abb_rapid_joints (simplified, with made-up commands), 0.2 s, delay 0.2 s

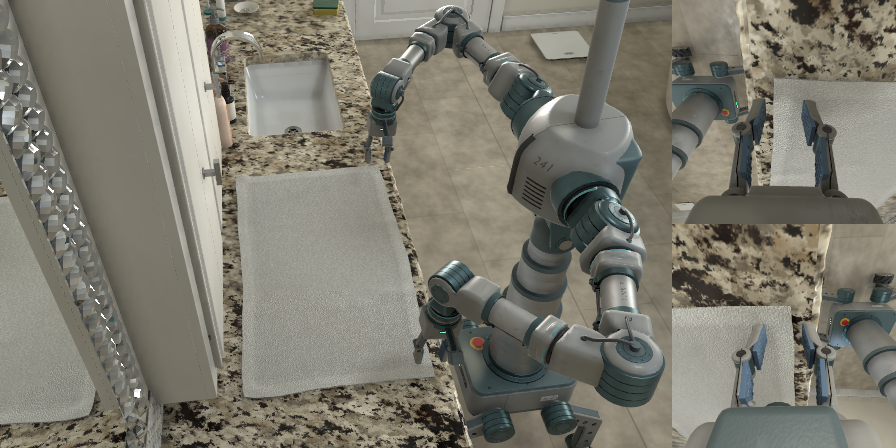R joints 115 76 -114 128 -91 82 -38, 381 -330 49, 7 0 -100, -100 0 -7, 40. L joints 116 75 -113 128 -90 82 -38, 387 326 57, 8 -1 -100, 100 0 8, 40. Torso joints 320. Base. Camera 677 1102 1210, -9 -71 -70, -99 13 0
T_ROB_R: MoveAbsJ [115.1,75.7,-113.5,128.5,-90.9,82.1,-37.9], v10, fine, tool0;
T_ROB_R: g_MoveTo 39.7;
T_ROB_L: MoveAbsJ [115.9,75.0,-113.1,127.8,-89.9,81.8,-37.9], v10, fine, tool0;
T_ROB_L: g_MoveTo 40.2;
Set_torso [320.2];
Set_base [0.0,0.0,0.0];

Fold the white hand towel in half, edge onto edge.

T_ROB_R: MoveAbsJ [112.0,75.7,-114.8,128.0,-94.1,79.2,-38.5], v150, fine, tool0;
T_ROB_L: MoveAbsJ [112.2,75.2,-114.6,127.9,-93.8,78.4,-37.5], v150, fine, tool0;
Set_base [0.1,0.0,0.0];
